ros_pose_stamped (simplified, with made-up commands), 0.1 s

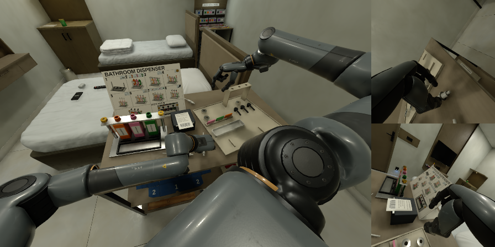R 432 -502 242, 16 30 -94, 82 48 29, 19, tips 17 22 124, 26 72 125, 6 44 75, -13 40 67. L 297 -306 50, 26 -30 -92, 44 88 -16, 13, tips 17 -26 123, 25 -67 125, 6 -44 75, -13 -41 66. Base. Head -38 48. Camera 112 -49 564, 53 -41 -74, -62 -79 0
right_pose: {position: {x: 0.4315, y: -0.5017, z: 0.2419}, orientation: {x: -0.478, y: -0.861, z: -0.172, w: 0.002}}
right_gripper: {position: 0.0193}
right_thumb: {thumb_x: 0.0165, thumb_y: 0.0218, thumb_z: 0.1239}
right_index: {index_x: 0.0257, index_y: 0.0715, index_z: 0.1253}
right_middle: {middle_x: 0.0056, middle_y: 0.0436, middle_z: 0.0750}
right_ring: {ring_x: -0.0131, ring_y: 0.0402, ring_z: 0.0666}
left_pose: {position: {x: 0.2968, y: -0.3058, z: 0.0500}, orientation: {x: 0.209, y: 0.956, z: -0.121, w: 0.163}}
left_gripper: {position: 0.0131}
left_thumb: {thumb_x: 0.0168, thumb_y: -0.0257, thumb_z: 0.1233}
left_index: {index_x: 0.0253, index_y: -0.0668, index_z: 0.1248}
left_middle: {middle_x: 0.0056, middle_y: -0.0438, middle_z: 0.0748}
left_ring: {ring_x: -0.0131, ring_y: -0.0405, ring_z: 0.0664}
base: {forward: 0.0000, left: 0.0000, turn_left: 0.000}
head: {pan: -0.662, tilt: 0.837}

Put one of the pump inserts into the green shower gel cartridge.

right_pose: {position: {x: 0.4318, y: -0.5014, z: 0.2421}, orientation: {x: -0.478, y: -0.861, z: -0.172, w: 0.002}}
right_gripper: {position: 0.0194}
right_thumb: {thumb_x: 0.0164, thumb_y: 0.0218, thumb_z: 0.1240}
right_index: {index_x: 0.0259, index_y: 0.0716, index_z: 0.1253}
right_middle: {middle_x: 0.0056, middle_y: 0.0442, middle_z: 0.0743}
right_ring: {ring_x: -0.0133, ring_y: 0.0402, ring_z: 0.0667}
left_pose: {position: {x: 0.2972, y: -0.3055, z: 0.0460}, orientation: {x: 0.209, y: 0.956, z: -0.121, w: 0.163}}
left_thumb: {thumb_x: 0.0163, thumb_y: -0.0255, thumb_z: 0.1239}
left_index: {index_x: 0.0256, index_y: -0.0670, index_z: 0.1249}
left_middle: {middle_x: 0.0056, middle_y: -0.0439, middle_z: 0.0754}
left_ring: {ring_x: -0.0132, ring_y: -0.0405, ring_z: 0.0665}
